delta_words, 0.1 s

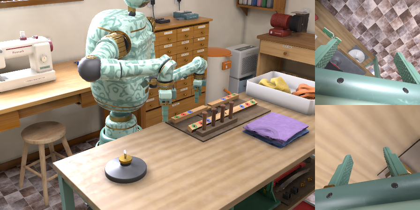R 27 617 1327, 0 100 -1, -4 1 100, 60. L 244 817 2018, 0 100 0, 26 0 97, 110. Base. Camera 1552, 0 40 92, 100 0 0

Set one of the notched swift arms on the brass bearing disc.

R right 33 up 1 away 48 ccw 5 tipright 1 L right 0 tipaway 0 B500500500
